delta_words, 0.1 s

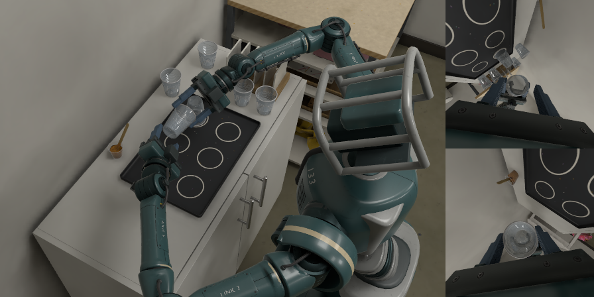R -75 1030 886, -75 33 -58, 57 76 -30, 63. L -117 1024 795, 8 31 95, -57 -77 30, 61. Base. Camera 2002, 2 80 60, 100 -3 0

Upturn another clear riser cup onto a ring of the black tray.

R right 0 tipaway 0 close 1 L right 1 away 2 tipaway 0 B500500500
